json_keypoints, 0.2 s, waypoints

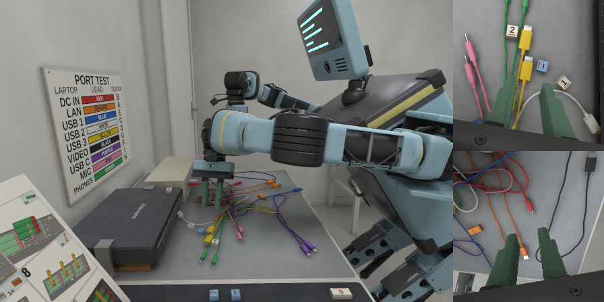R 510 -181 207, 3 2 -100, 35 -94 0, 23. L 587 147 76, 9 33 -94, 96 -27 0, 28. Base. Camera 524 805 398, 2 -97 -25, -100 -2 -3
{"right": {"points": [506.4, -182.9, 326.8, 502.6, -161.0, 207.0, 517.7, -201.2, 206.8]}, "left": {"points": [575.8, 107.2, 188.7, 610.1, 140.4, 76.1, 564.2, 153.4, 76.0]}, "base": [0.0, 0.0, 0.000]}

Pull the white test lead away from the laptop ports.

{"right": {"points": [506.7, -182.9, 326.7, 502.9, -161.0, 206.8, 517.9, -201.2, 206.6]}, "left": {"points": [577.4, 108.3, 187.7, 616.2, 133.9, 74.5, 573.4, 154.9, 74.6]}, "base": [0.1, 0.0, 0.000]}
